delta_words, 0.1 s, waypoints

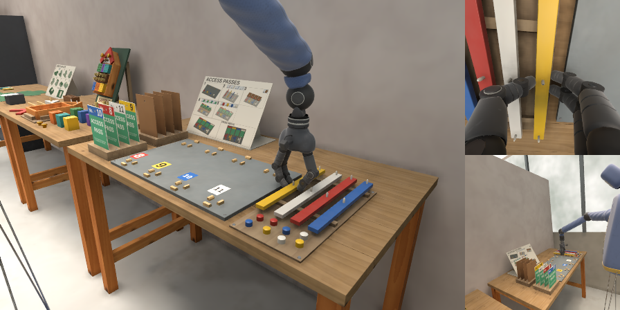R 185 421 886, 0 100 -1, -73 0 68, 24, tips 0 -23 176, 15 23 178, -15 23 178. Base. Camera 444, 0 35 94, 100 1 0

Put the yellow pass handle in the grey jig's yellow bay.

R up 17 away 1 tipaway 0 close 14t500508498i500494498m500494498 B500500500
